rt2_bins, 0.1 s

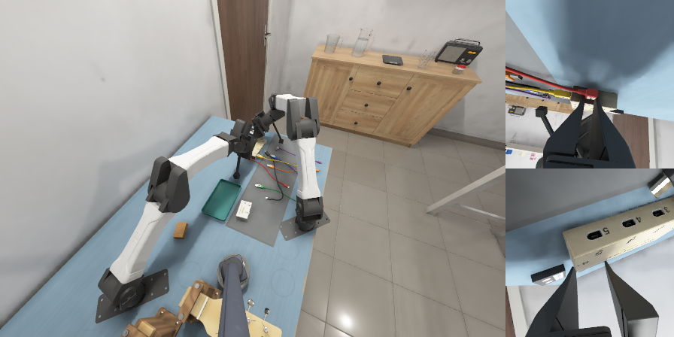R 556 -297 30, 30 72 -62, -79 56 25, 42. L 440 -216 24, 45 -54 -71, 76 65 -1, 14. Camera -90 -28 637, 58 -23 -78, -37 -93 0

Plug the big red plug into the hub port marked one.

0 128 128 128 128 128 128 112 128 128 128 128 128 128 242
